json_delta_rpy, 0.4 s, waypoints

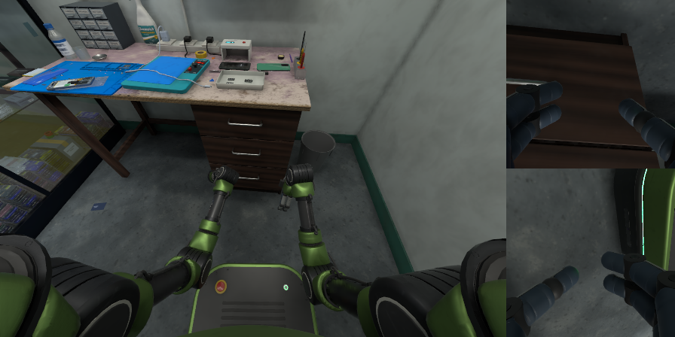R 461 -130 272, -32 20 -93, -93 13 35, 20, tips 0 -19 145, 12 18 146, -12 18 146. L 641 176 219, 50 -4 -86, 8 100 0, 51, tips 0 34 146, 12 -33 146, -12 -34 146. Base. Head 1 52. Camera 108 1 995, 62 1 -79, 1 -100 0

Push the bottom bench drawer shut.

{"right": {"position": {"x": 0.2, "y": 0.1, "z": -0.1}, "thumb": {"thumb_x": 0.0, "thumb_y": -0.4, "thumb_z": 0.0}, "index": {"index_x": 0.0, "index_y": 0.5, "index_z": 0.2}, "middle": {"middle_x": 0.0, "middle_y": -0.4, "middle_z": 0.2}}, "left": {"position": {"x": -37.5, "y": 3.2, "z": 40.8}, "rotation": {"roll": 0.0, "pitch": 0.2, "yaw": 0.0}, "thumb": {"thumb_x": 0.0, "thumb_y": 0.2, "thumb_z": 0.0}, "index": {"index_x": 0.0, "index_y": -0.2, "index_z": -0.1}, "middle": {"middle_x": 0.0, "middle_y": 0.1, "middle_z": 0.4}}, "base": {"forward": -0.1, "left": -0.1, "turn_left": 0.0}, "head": {"pan": 0.1, "tilt": 0.0}}
